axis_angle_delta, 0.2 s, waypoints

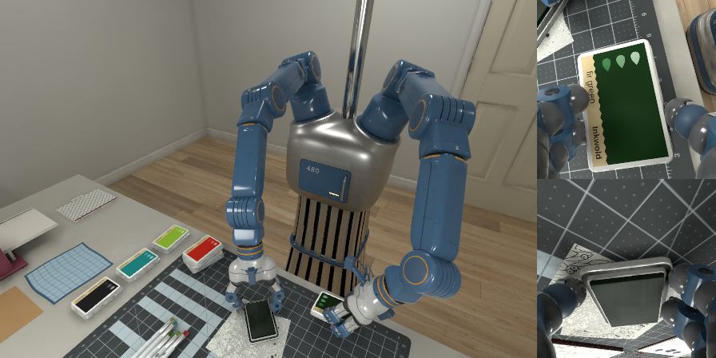R 659 39 30, 26 28 -93, -57 81 8, 57, tips 0 -41 116, 15 39 118, -15 39 117. L 591 224 59, 2 -57 -82, -98 15 -13, 55, tips 0 39 116, 15 -35 117, -16 -42 118. Camera 1020 294 638, -73 -44 -53, -52 85 0

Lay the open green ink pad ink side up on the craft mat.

right position: 0.0 0.0 0.0; rotation: 0.83 0.56 0.01 0.1; gripper: 5.3; thumb: 0.0 0.3 0.0; index: 0.0 -0.3 0.0; middle: 0.0 -0.2 0.0
left position: 0.0 0.0 0.0; rotation: 0.24 -0.93 -0.28 0.1; gripper: 4.0; thumb: 0.0 -0.4 -0.1; index: 0.0 0.1 -0.1; middle: 0.2 0.7 -0.1
